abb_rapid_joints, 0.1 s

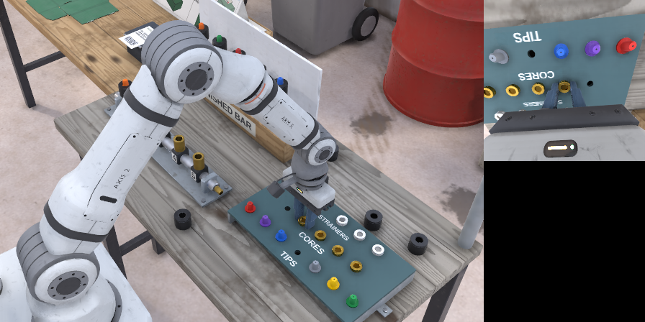R joints 6 34 109 0 37 -11, 563 -56 53, -1 0 -100, -7 100 0, 23. Torso joints 517. Base. Camera -29 -668 1048, 41 59 -70, 82 -58 -1
MoveAbsJ [6.5,33.8,109.2,0.3,37.4,-10.9], vmax, fine, tool0;
g_MoveTo 23.3;
Set_torso [517.1];
Set_base [0.0,0.0,0.0];

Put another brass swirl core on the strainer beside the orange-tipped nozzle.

MoveAbsJ [6.3,32.5,109.4,0.3,38.4,-10.6], vmax, fine, tool0;
g_MoveTo 0.3;
Set_base [0.2,0.0,0.0];
